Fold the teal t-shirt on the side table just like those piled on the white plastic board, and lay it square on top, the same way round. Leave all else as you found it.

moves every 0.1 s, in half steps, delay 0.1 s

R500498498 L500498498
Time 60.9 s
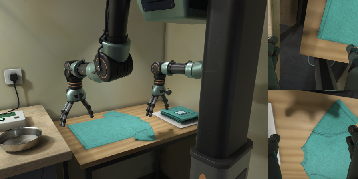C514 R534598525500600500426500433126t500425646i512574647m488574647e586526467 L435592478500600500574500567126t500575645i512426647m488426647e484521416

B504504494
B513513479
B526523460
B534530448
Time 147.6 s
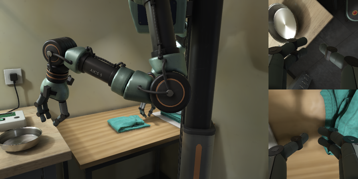C514 R521618567494600496413493450018t500482645i512517647m488517646e573499557 L434564409472594522588534467023t500520645i512481647m488481646e523532376

R483422490502500496500
R474414483502500496500
R464416478503500494500
R459422473503500492500
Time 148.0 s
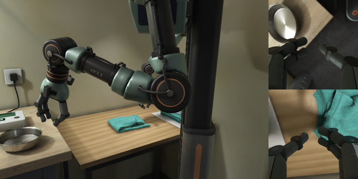C514 R517602565496600498414496450018t500482645i512517647m488517646e570484571 L434564409472594522588534467023t500520645i512481647m488481646e523532376

R466444476503502494500
R483470486
hold
R502498498500500500500
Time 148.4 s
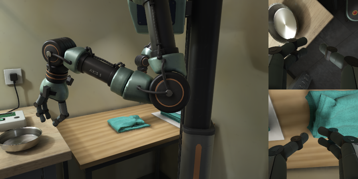C514 R512593562500600500413500451018t500482645i512517647m488517646e556472582 L433564409472594522588534467023t500520645i512481647m488481646e523532376

hold
hold
R500498500
hold
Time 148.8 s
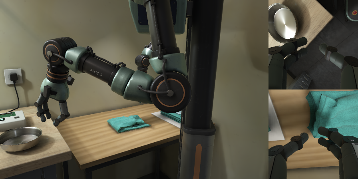C514 R512593562500600500413500451018t500482645i512517647m488517646e556472582 L434564409472594522588534467023t500520645i512481647m488481646e523532376

hold
R493500487502500500500t500494500i500506500m500506500
R487504476504500502500
R480506465504500502500
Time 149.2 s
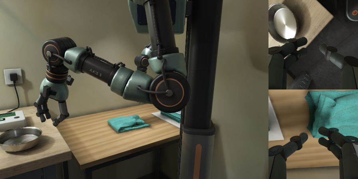C514 R510593560499600501413500451025t500478646i512521647m488520646e562477578 L433564409472594522588534466023t500520645i512481647m488481646e523532376

R478506461506500503500
R473506457508500503500
R469508454507500505500
R469508454507500505500
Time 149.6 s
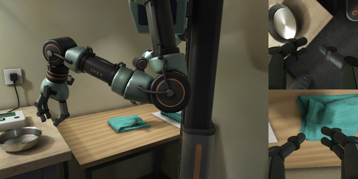C514 R505595552497600505413500451029t500476645i512523647m488522646e573495562 L434564409472594522588534466023t500520645i512481647m488481646e523532376

R469508456507500505500
R471508456508500503500
R474508459506500503500
R478506465506500503500
